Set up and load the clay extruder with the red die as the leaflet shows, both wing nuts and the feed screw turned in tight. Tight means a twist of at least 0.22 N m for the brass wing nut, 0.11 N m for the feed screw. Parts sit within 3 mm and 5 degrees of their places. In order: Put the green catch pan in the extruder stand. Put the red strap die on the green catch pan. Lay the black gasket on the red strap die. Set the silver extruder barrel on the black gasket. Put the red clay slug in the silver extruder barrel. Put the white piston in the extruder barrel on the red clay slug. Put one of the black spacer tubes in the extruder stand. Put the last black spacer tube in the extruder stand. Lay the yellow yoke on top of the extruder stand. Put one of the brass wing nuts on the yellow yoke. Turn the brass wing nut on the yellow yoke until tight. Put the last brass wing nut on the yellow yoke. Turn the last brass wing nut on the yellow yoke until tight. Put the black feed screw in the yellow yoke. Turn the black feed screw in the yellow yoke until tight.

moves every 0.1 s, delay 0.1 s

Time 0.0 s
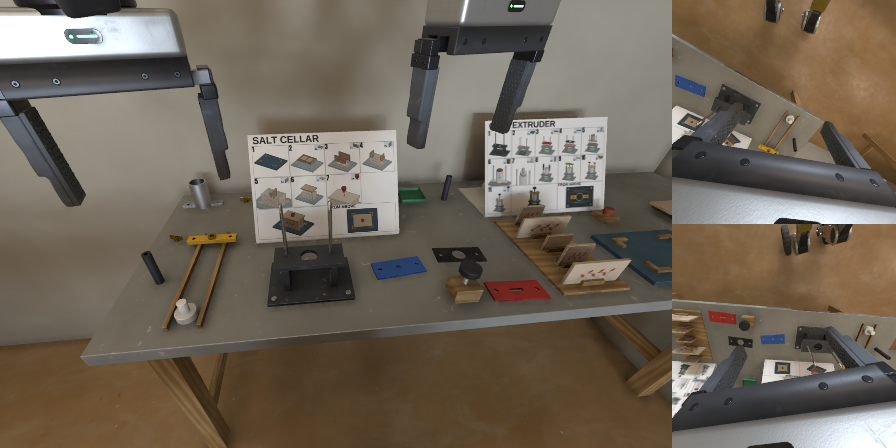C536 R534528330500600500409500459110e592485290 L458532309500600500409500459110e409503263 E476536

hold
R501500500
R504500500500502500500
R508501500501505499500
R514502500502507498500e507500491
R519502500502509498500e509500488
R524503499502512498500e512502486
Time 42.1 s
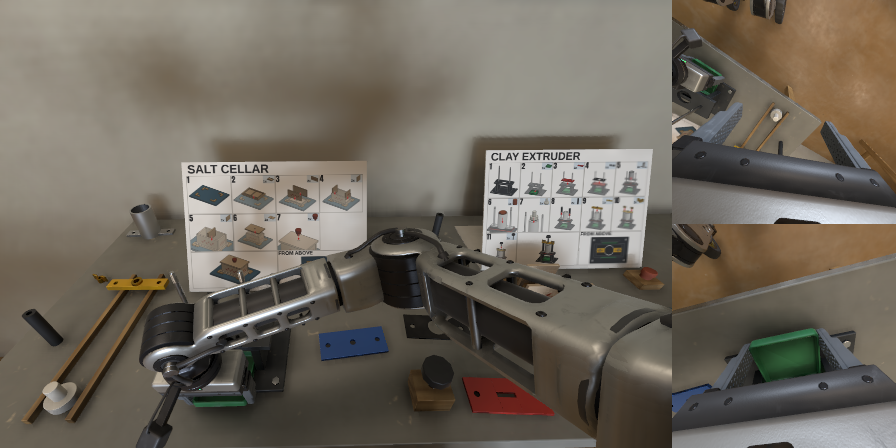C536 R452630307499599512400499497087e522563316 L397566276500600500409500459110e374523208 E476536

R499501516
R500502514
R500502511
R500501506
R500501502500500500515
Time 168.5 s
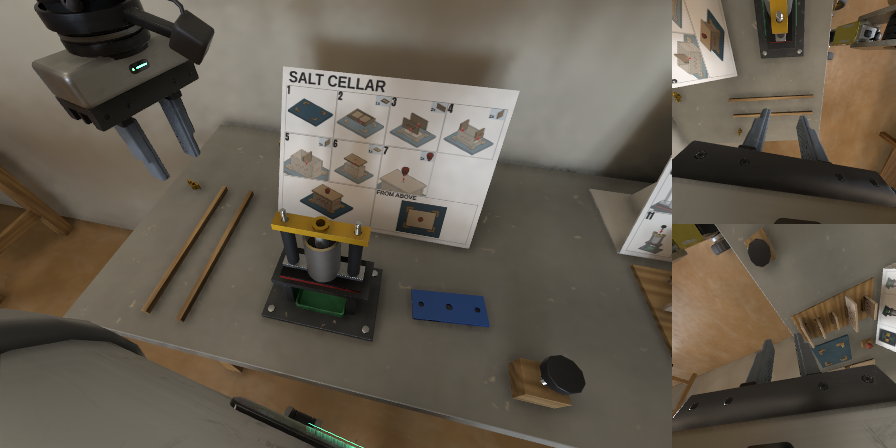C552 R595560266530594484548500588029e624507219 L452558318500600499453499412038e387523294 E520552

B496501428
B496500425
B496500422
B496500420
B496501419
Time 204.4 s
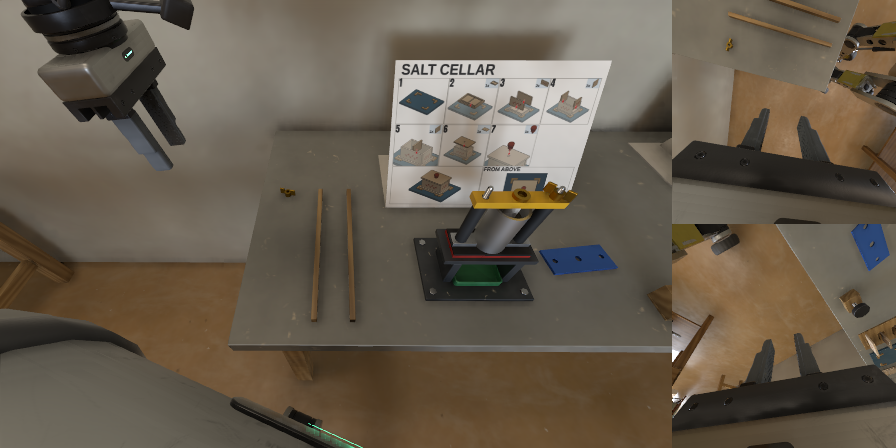C552 R595559266530594484548500588029e624507219 L446560326512599500503499400040e383509282 E520552

L491512517499493492500e494523497
L492515517498494492500e495525499
L493518518498495492500e497528502
L497521518498495492500e500529506
L501524518497496493500e502530509
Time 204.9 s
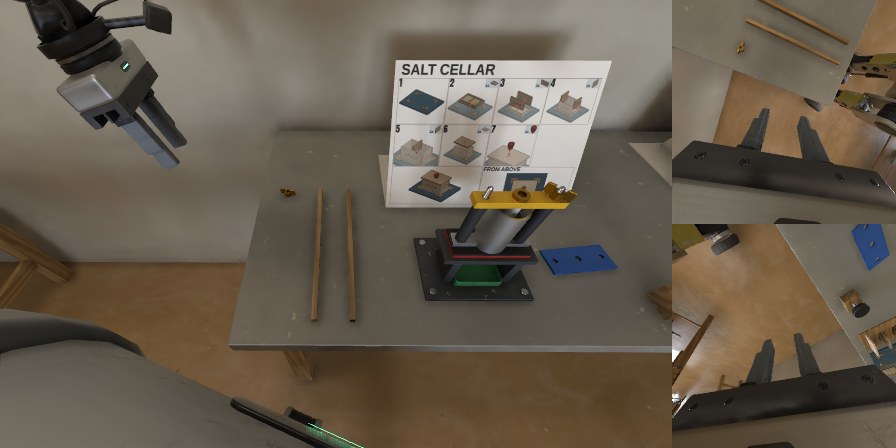C552 R595559266530594484548500588029e624507219 L442568335528596499514494401040e380523281 E520552

L505526517497498493500e506529512
L511527517497500494500e509526515
L515528517497502495500e512525518
L519527517498504497500e516521522
L522527515498505499500e518517523
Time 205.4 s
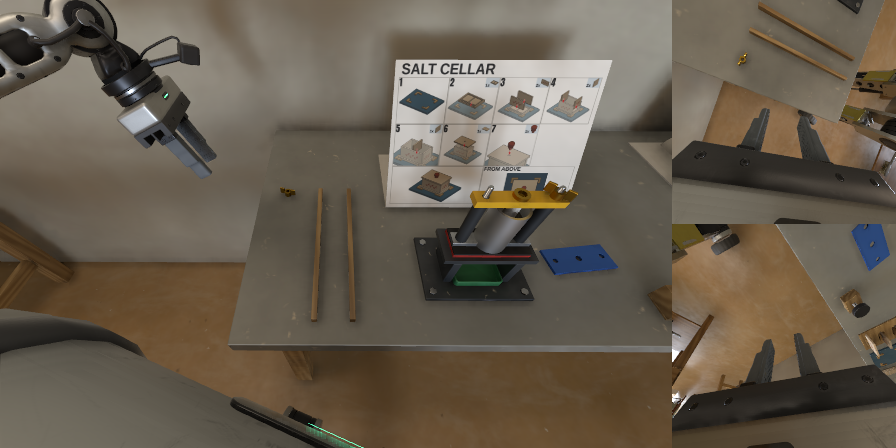C552 R595559266530594484548500588029e624507219 L447583345539592492513486402040e384538289 E520552

L524525515499506500500e520513524
L525523515500507501500e522510525
L525520515501508503500e523505525
L523517515502508505500e524501525
L521514515503508507500e525498524
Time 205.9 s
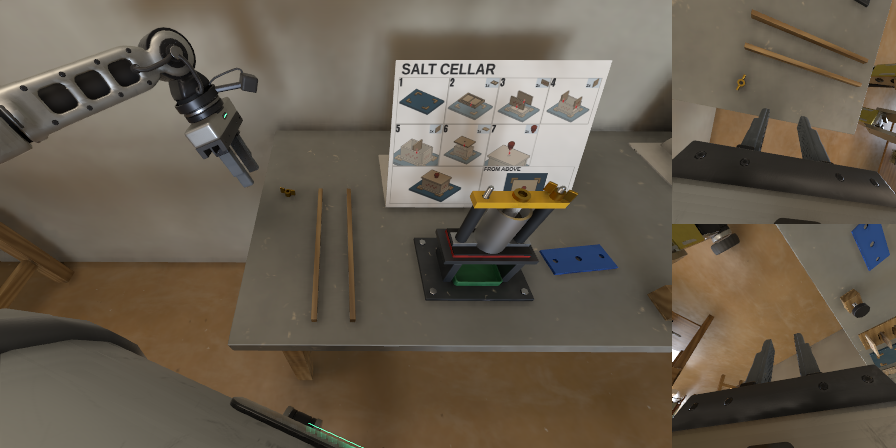C552 R595559266530594484547500588029e624507219 L461595353535593486500485401040e396545303 E520552

L519510515503508507500e524493522
L515507516504508508500e523489520
L512504517505508509500e523489518
L509501517506507509500e521487516
L506499517506506508500e518486513
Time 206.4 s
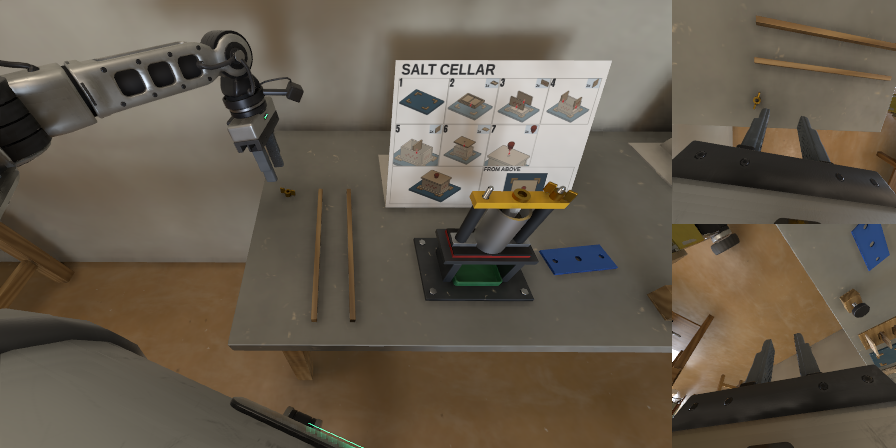C552 R595559266530594484547500588029e624507219 L469600361520597488488490401040e409542315 E520552

L503497517506505508500e517487511
L502495515505505508500e514487508
L501495513505504507500e511488506
L500495511504503505500e508490504
L499496508503502504500e506491503
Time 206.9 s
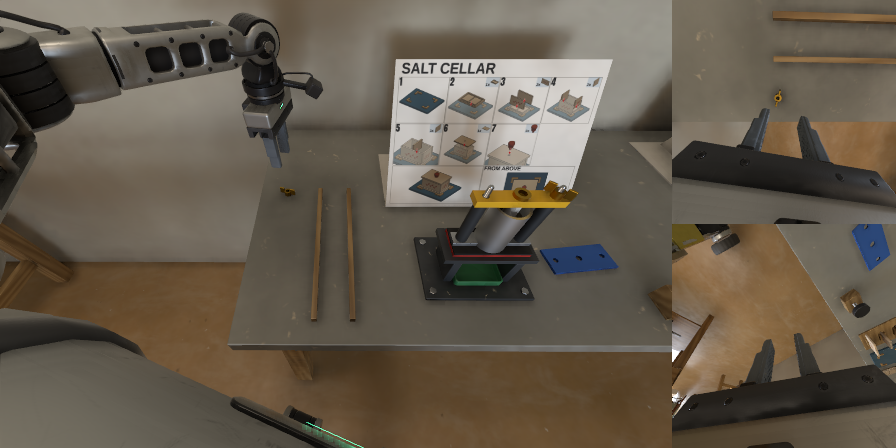C552 R595559266530594484548500588029e624507219 L471598371503600498478498402040e418534321 E520552

L500497505502501503500
L500498503
hold
hold
hold
L501512500
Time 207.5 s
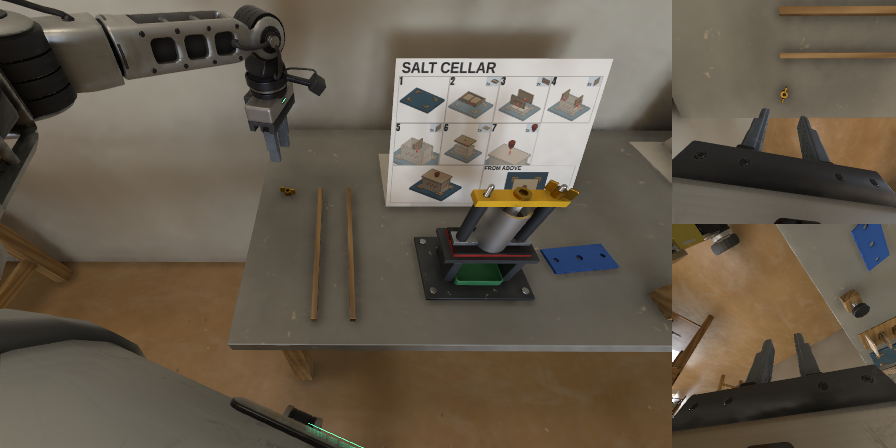C552 R595559266530594484548500588029e624507219 L470596373500600500477500403040e421531322 E520552

L500524500
L500532500
L500535500
L500532500
L500524500
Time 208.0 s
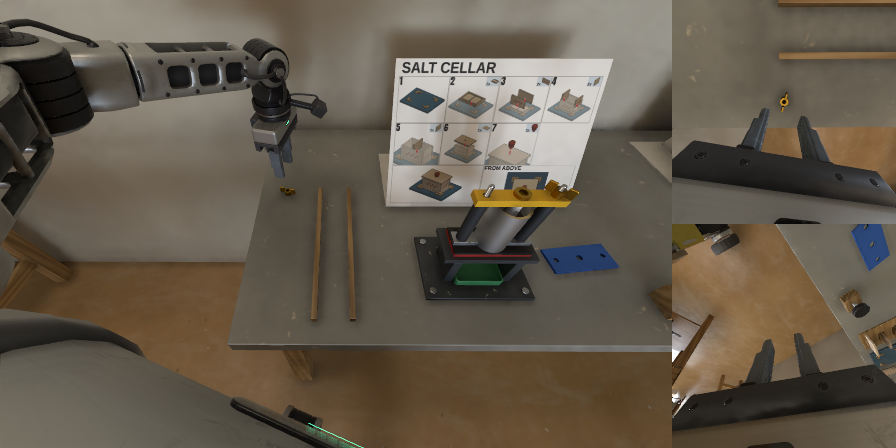C552 R595559266530594484548500588029e624507219 L471609373500600500477500403040e422537322 E520552

L500513500
hold
L500500500
hold
hold
L500510499500503500500
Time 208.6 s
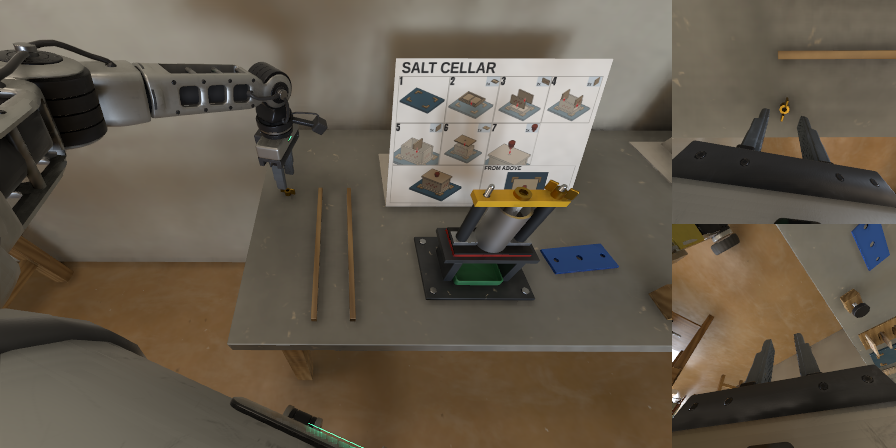C552 R595559266530594484548500588029e624507219 L471616373500600500477500403040e424540322 E520552

L500521499500505500500
L500525499
L500521500
L500512500
hold
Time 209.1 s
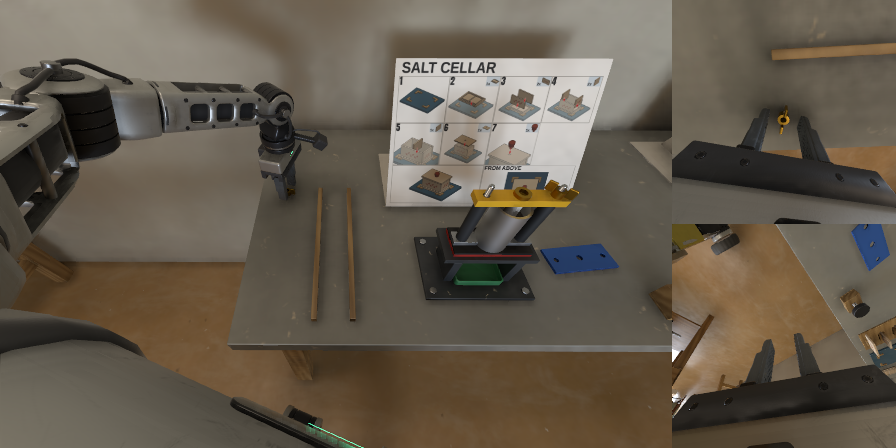C552 R595559266530594484548500588029e624507219 L470625372500600500473500404040e426544322 E520552

hold
L500500500500500500460
hold
hold
hold
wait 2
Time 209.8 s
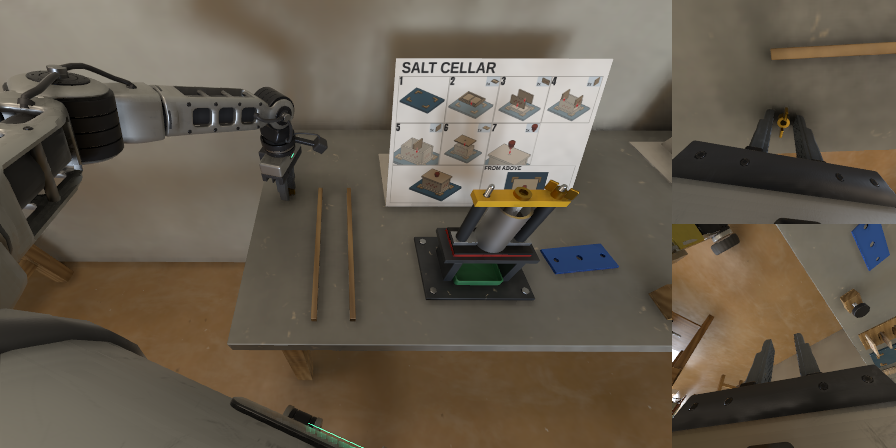C552 R595559266530594484548500588029e624507219 L470626372500600500473500404015e426545322 E520552

hold
hold
L503484498
L509469495
L519462489500498500500
L528462483500496500500
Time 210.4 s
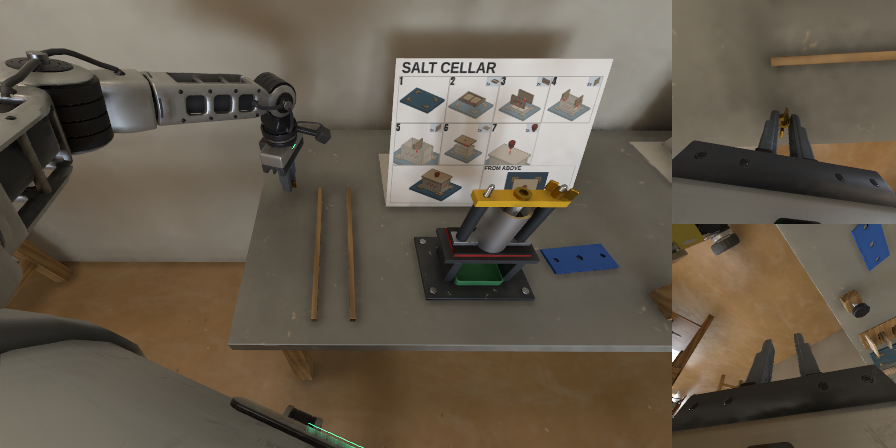C552 R595559266530594484548500588029e624507219 L473617371500600500473500404015e425542322 E520552

L533463480500496500500
L535466478499496500500
L537468477499496500500
L538469477500497500500
L538470477500497500500e522483506
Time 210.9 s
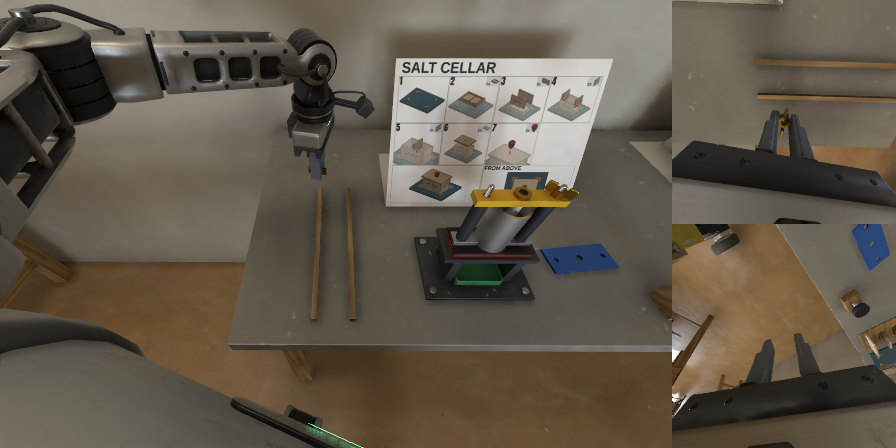C552 R595559266530594484548500588029e624507219 L492598359500600500481500402015e429534324 E520552

L538471477500496500500e526484506
L539472477500496500500
L539473476499496500500
L539473476499496500500
L540474476500496500500
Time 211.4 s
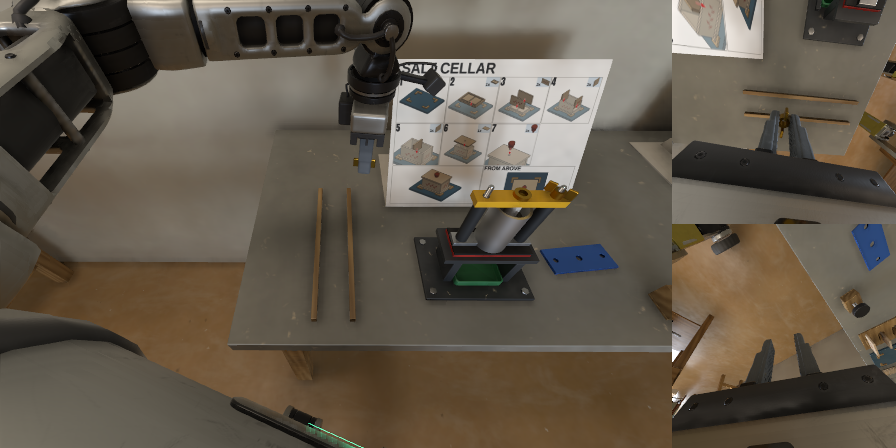C552 R595559266530594484548500588029e624507219 L514582346500600500488500401015e443526327 E520552

L541474476500496500500
L541475476500497500500
L541476475500497499500
L541478474500496499500
L542482474500496500500
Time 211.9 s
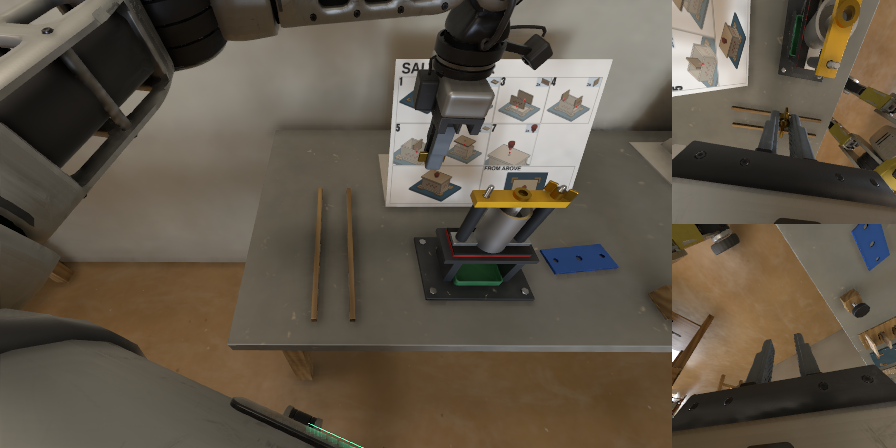C552 R595559266530594484548500588029e624507219 L537568333500600500495500400015e463519325 E520552

L541487475500497500500
L532501481500498500500
L519513489
L508512496500499499500
hold
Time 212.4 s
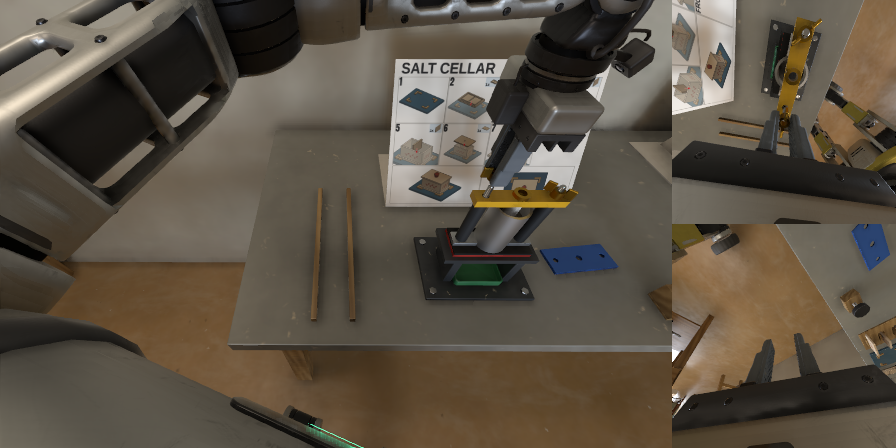C552 R595559266530594484548500588029e624507219 L553568323499600500500500400015e481518319 E520552

L500500499
hold
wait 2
L500501500
L501503500
L501505499
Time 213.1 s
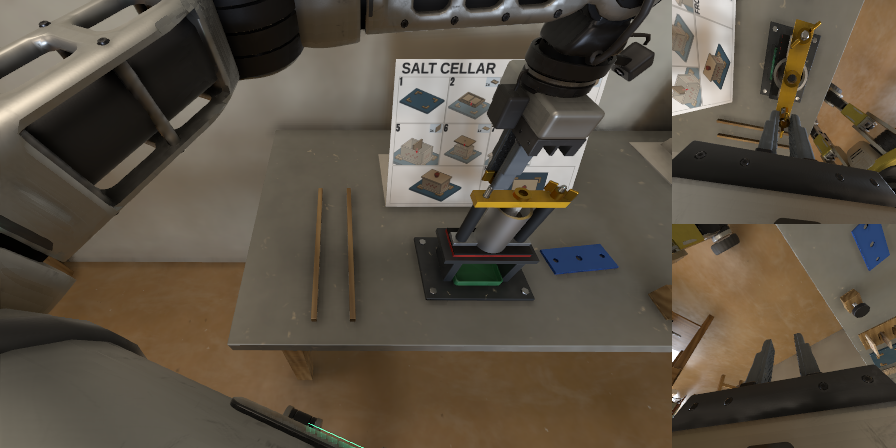C552 R595559266530594484548500588029e624507219 L554568322500600500500500400015e482518319 E520552

L500505499
L500505500
L500505501
L500506500
L500506500
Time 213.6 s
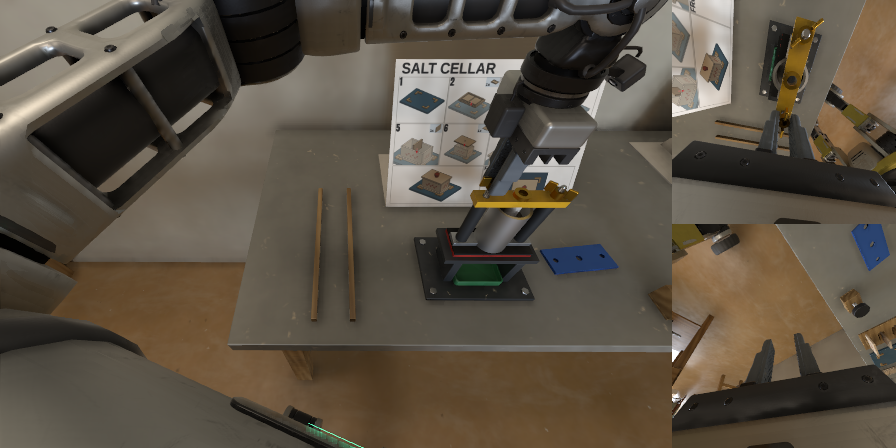C552 R595559266530594484548500588029e624507219 L554571322500600500500500400015e482520319 E520552

L500505500
L500505500
L500504500
L500502500
hold
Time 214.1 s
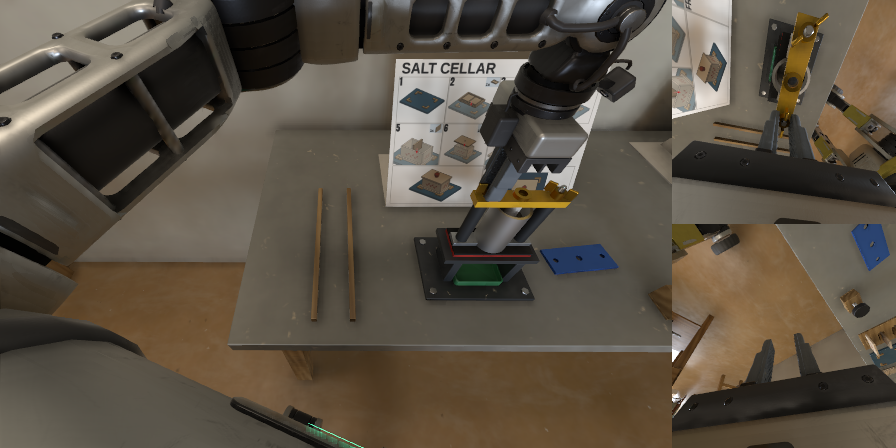C552 R595559266530594484548500588029e624507219 L554574322500600500500500400015e482521319 E520552

hold
L500501500500519500500
L500501500500539500500
L500501500500545500500
L500501500500542500500
L501501500500526500500
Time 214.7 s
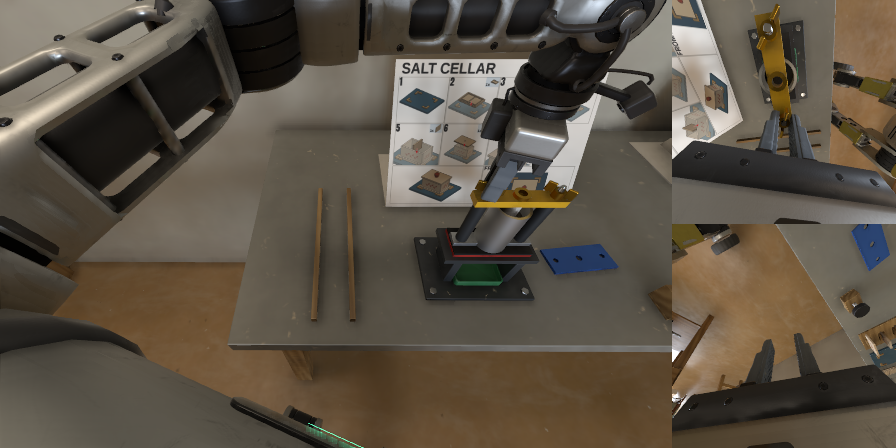C552 R595559266530594484548500588029e624507219 L554574322500600500456500410015e482521319 E520552

L501501500500509500527
hold
hold
hold
hold
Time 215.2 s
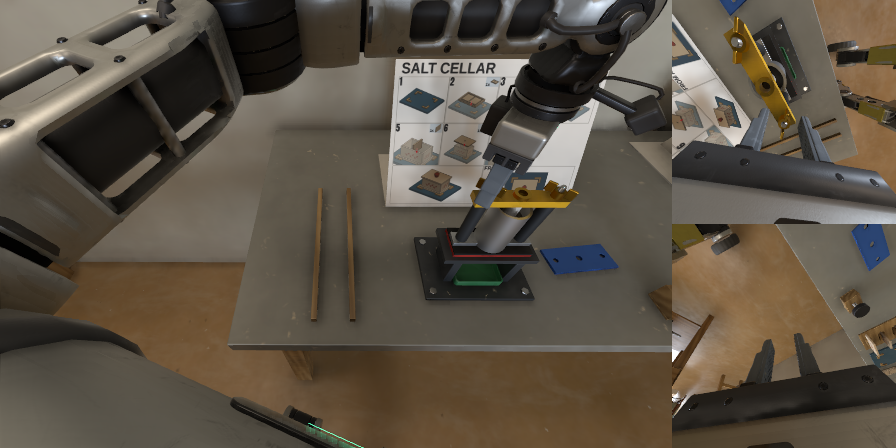C552 R595559266530594484548500588029e624507219 L554574322500600500436500423042e482522319 E520552

hold
L495499511500497500500
L492498522500493500500
L496499524500491500500
L503500520500492500500
L510500513501492500500
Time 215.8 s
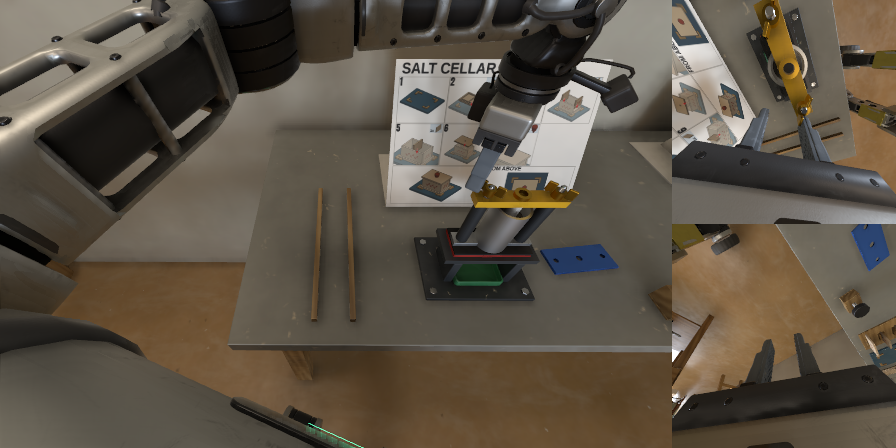C552 R595559266530594484548500588029e624507219 L552573330500600499444499417043e481522320 E520552

L515500509501491500500
L520500500500491500500
L521500491500492500500
L516500485501492499500
L508500484501491500500
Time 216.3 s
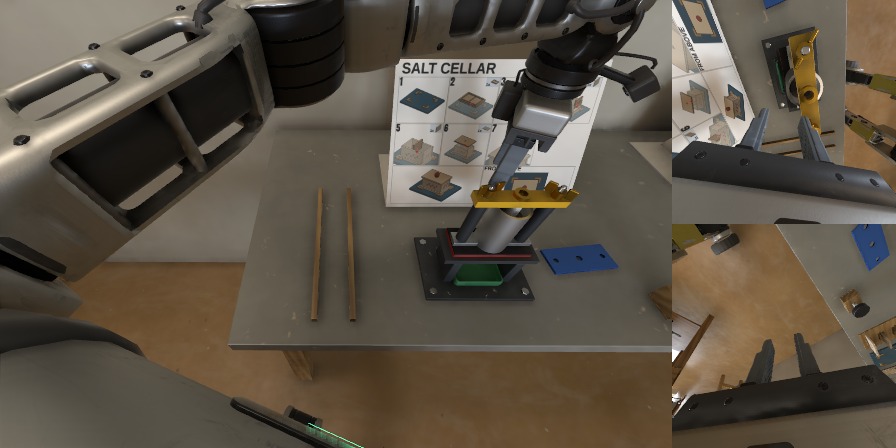C552 R595559266530594484548500588029e624507219 L561573331500600500458500409042e490522314 E520552

L498500483500491500500
L490500484500492499500
L483500489499492499500
L477500496499492500500
L475500504500491501500
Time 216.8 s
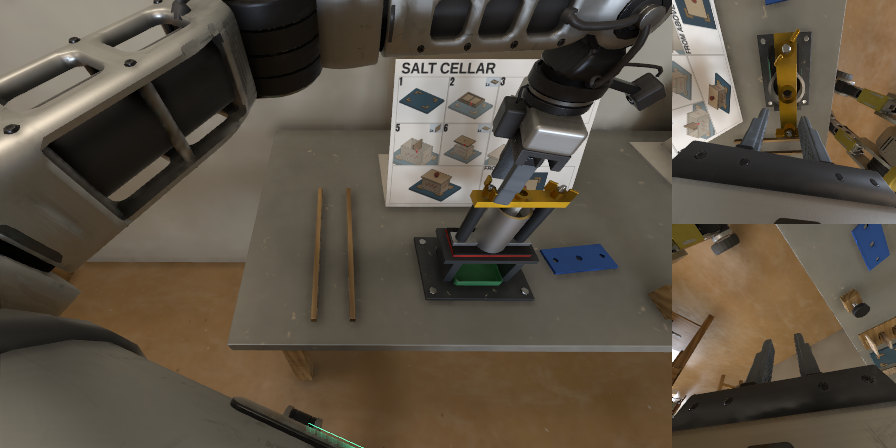C552 R595559266530594484548500588029e624507219 L557573324501600500474500403042e486521317 E520552

L477500511500491501500
L485500517500492500500
L494500519500492500500
L502500518500491501500
L510500515500491501500
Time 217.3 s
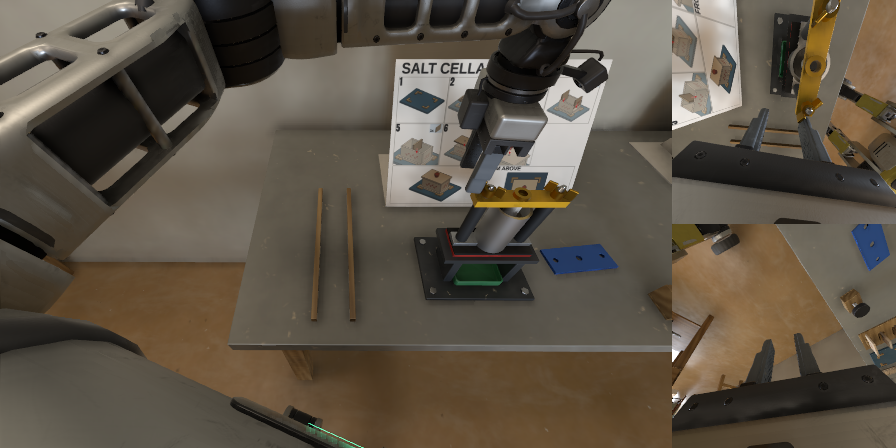C552 R595559266530594484548500588029e624507219 L549573331500600500490500401042e477521321 E520552

L518500508500492500500
L522500501500492499500
L520500495501491499500
L515501489501492500500
L506500484500492500500
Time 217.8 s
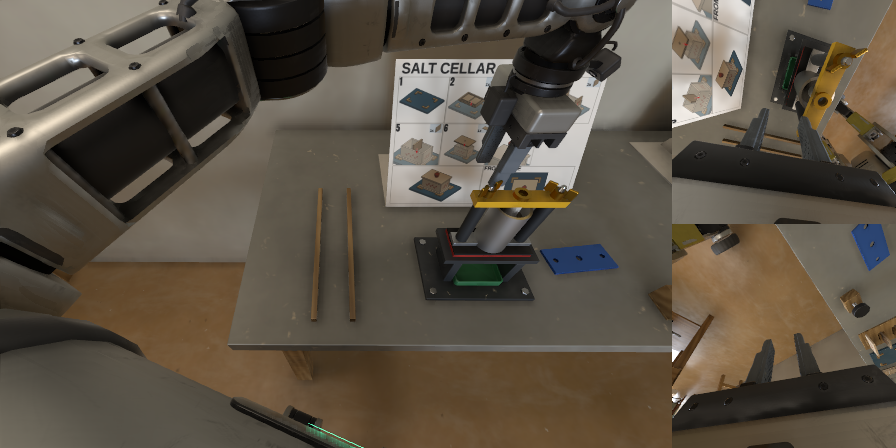C552 R595559266530594484548500588029e624507219 L558573332500600500506500400042e487521316 E520552

L498500481500491500500
L490499482500492499500
L482500486500492500500
L476500493499491500500
L475500499499491500500
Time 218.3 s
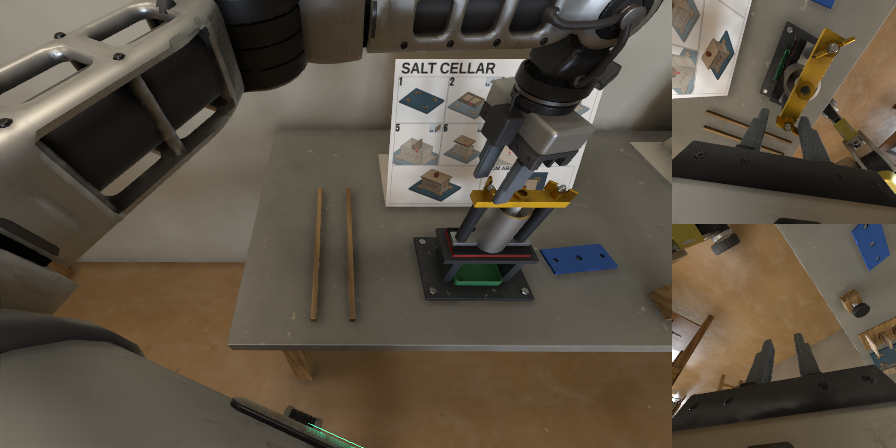C552 R595559266530594484548500588029e624507219 L553574324500600501522501403042e482521319 E520552

L479500507499492500500
L486500514500492501500
L495500517500492501500
L502500518500491501500
L511500516500491500500
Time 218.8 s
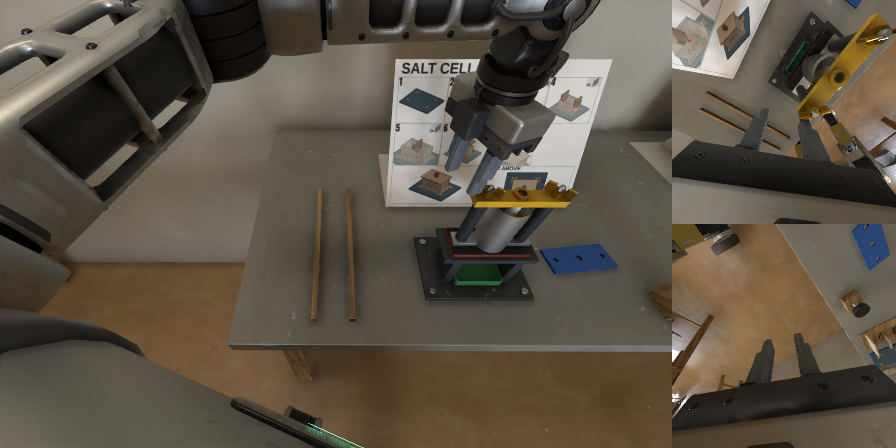C552 R595559266530594484548500588029e624507219 L546573329500600500538500407042e474521323 E520552

L519500512500492500500
L521500504500492500500
L517500496500492500500
L512500488501491500500
L507500482501491500500
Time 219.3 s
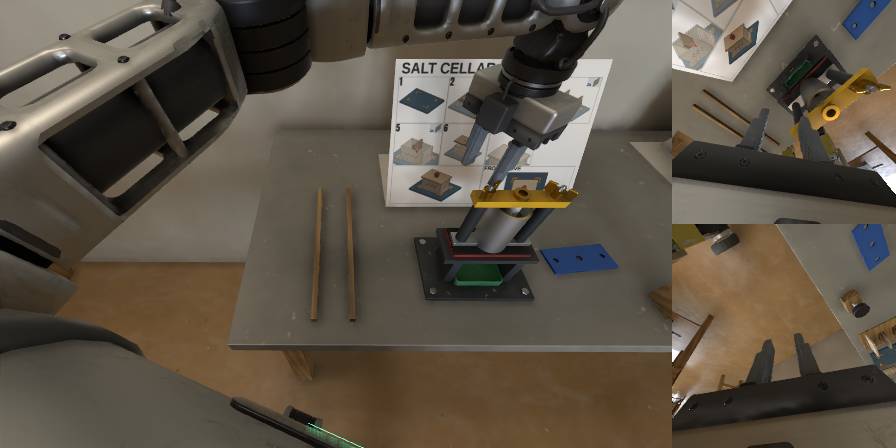C552 R595559266530594484548500588029e624507219 L554573332499600500553500415042e483521318 E520552

L499500479500492499500
L489500479500492499500
L482500483500492500500
L478500488499492500500
L479500498499492500500
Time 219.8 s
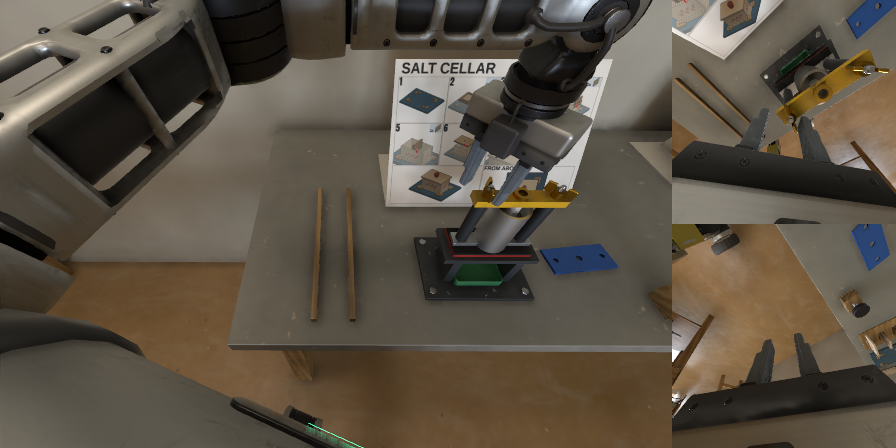C552 R595559266530594484548500588029e624507219 L550574322500600500566500425042e479520320 E520552

L482500507500491500500
L488500513500491501500
L494500518500492501500
L505500521
L514500521
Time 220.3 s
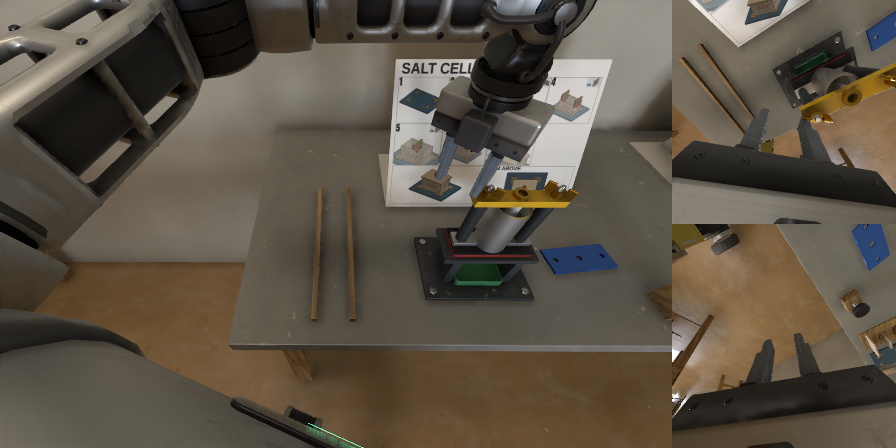C552 R595559266530594484548500588029e624507219 L544573327500600500576500436042e471520323 E520552

L519500514
L520500504
L518500493
L514500486
L506500480
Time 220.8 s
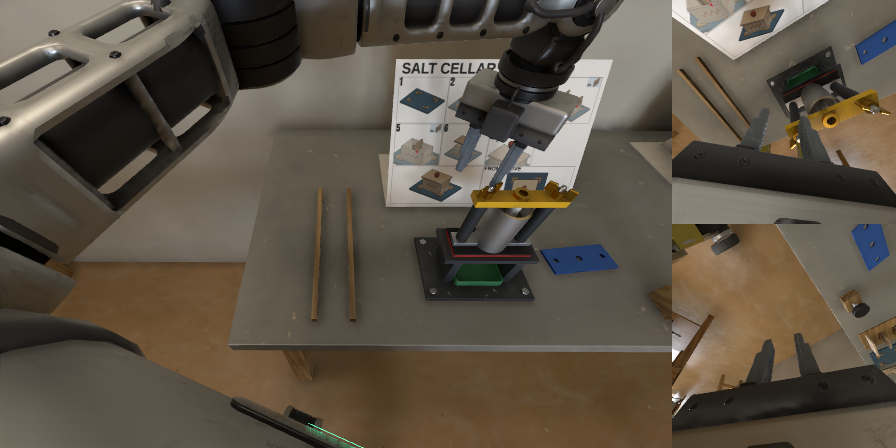C552 R595559266530594484548500588029e624507219 L553573330499600500576500436042e481521319 E520552

L496500477
L487500480
L484500485
L498500495
L515500504
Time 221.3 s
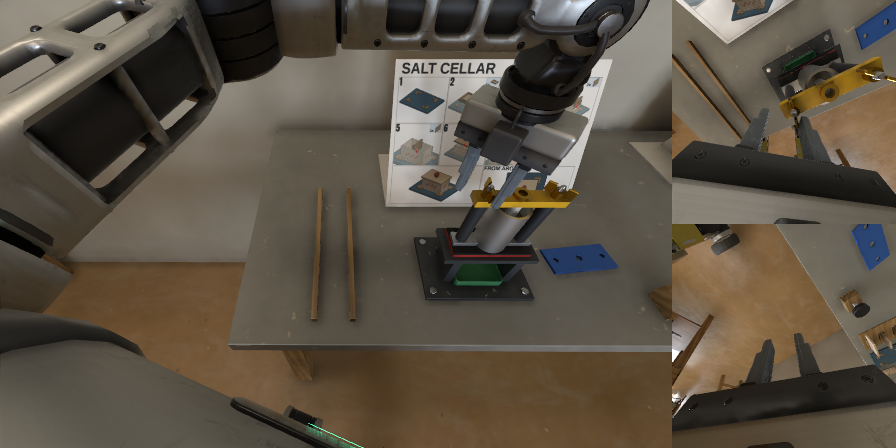C552 R595559266530594484547500588029e624507219 L549574321500600501577500436042e477520321 E520552

L514500504
L505500501
hold
hold
hold
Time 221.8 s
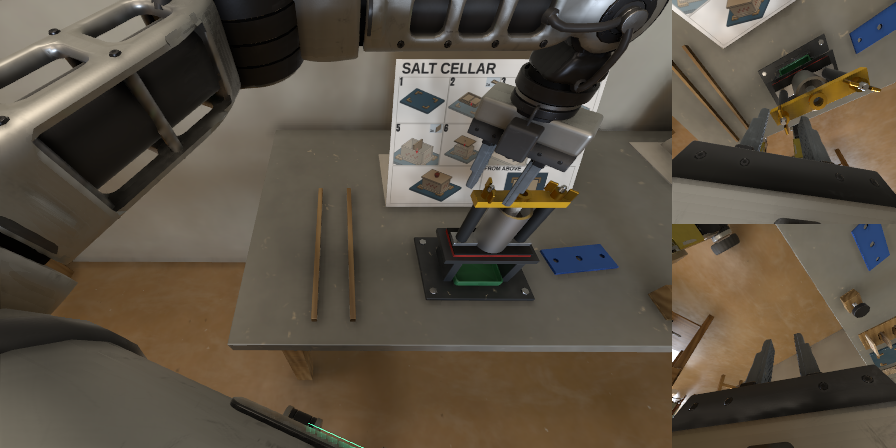C552 R595559266530594484548500588029e624507219 L554573322500600500576500436042e482520319 E520552

hold
L500500501
hold
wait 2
L500501500500499500460
L500503500500499500460
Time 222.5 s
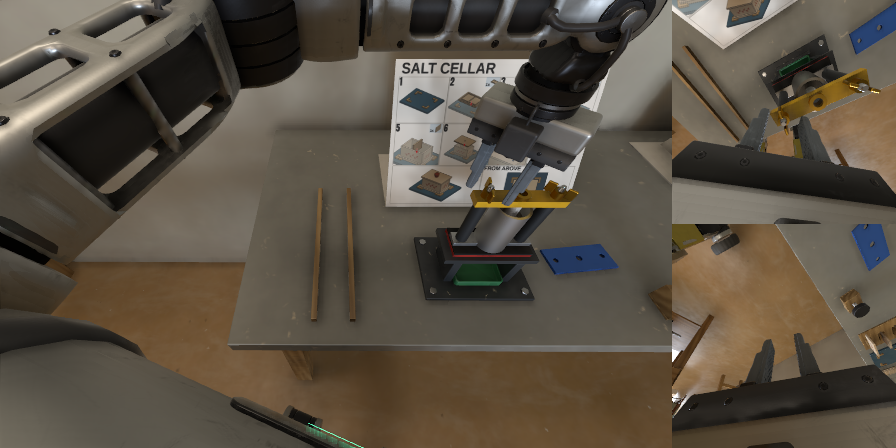C552 R595559266530594484548500588029e624507219 L554574322500600500576500436042e482520319 E520552

L500502500500500500460
L501501500
hold
hold
L501501500500518500500
L501501500500535500500
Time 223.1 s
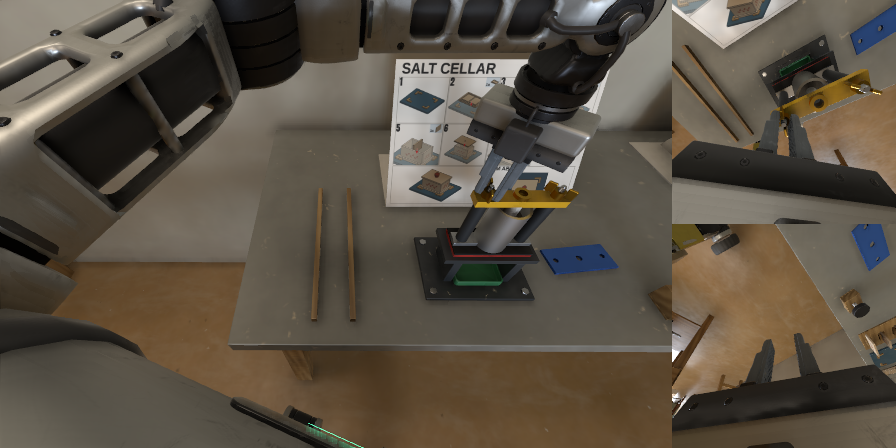C552 R595559266530594484548500588029e624507219 L554574322500600500577500436014e482520319 E520552

L500501500500541500500
L500501500500541500500
L500501500500541500500
L500501500500541500500
L500501500500541500500
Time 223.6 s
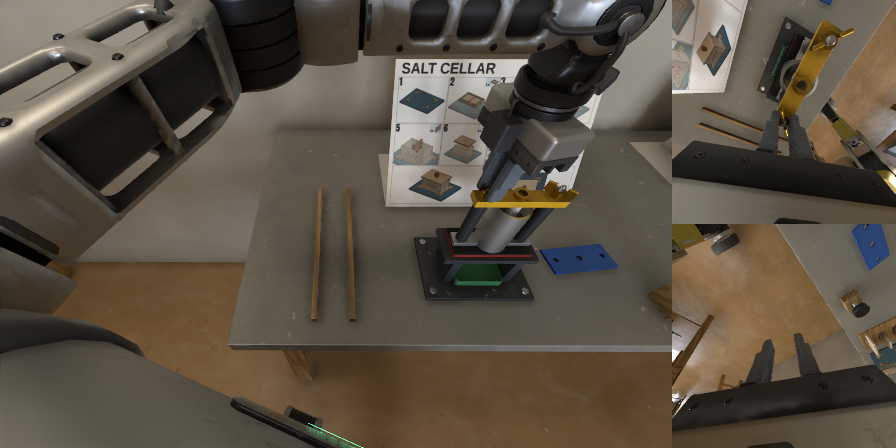C552 R595559266530594484548500588029e624507219 L554574322500600500515500401014e482521319 E520552

L500501501500541500500
L500501501500541500500
L500501501500540500500
L500501501500534500500
L500501501500527500500
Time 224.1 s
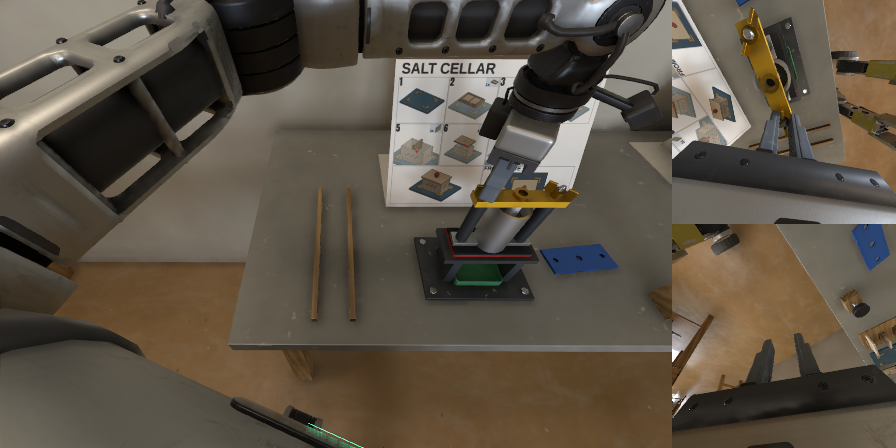C552 R595559266530594484548500588029e624507219 L554574322500600500441500419014e482522319 E520552

L501501501500523500500
L501501501500523500500
L501501501500524500500
L501501501500524500500
L501501501500524500500
